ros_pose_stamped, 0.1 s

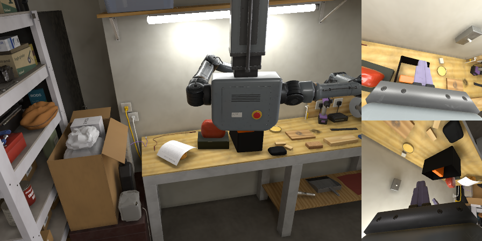R 502 -477 419, 53 48 -69, -83 47 -31, 0. L 677 -60 414, 72 0 -70, 17 -97 18, 0. Base. Camera -1263 134 1124, 89 14 -43, 13 -99 -6
right_pose: {position: {x: 0.5021, y: -0.4771, z: 0.4189}, orientation: {x: -0.513, y: 0.763, z: 0.057, w: 0.388}}
right_gripper: {position: 0.0000}
left_pose: {position: {x: 0.6773, y: -0.0602, z: 0.4137}, orientation: {x: 0.913, y: 0.116, z: 0.387, w: 0.051}}
left_gripper: {position: 0.0000}
base: {forward: 0.0000, left: 0.0000, turn_left: 0.000}

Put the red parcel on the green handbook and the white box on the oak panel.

right_pose: {position: {x: 0.5276, y: -0.4596, z: 0.4002}, orientation: {x: -0.572, y: 0.698, z: 0.029, w: 0.429}}
right_gripper: {position: 0.0001}
left_pose: {position: {x: 0.6774, y: -0.0601, z: 0.4137}, orientation: {x: 0.913, y: 0.116, z: 0.387, w: 0.051}}
left_gripper: {position: 0.0002}
base: {forward: 0.0000, left: 0.0002, turn_left: 0.000}
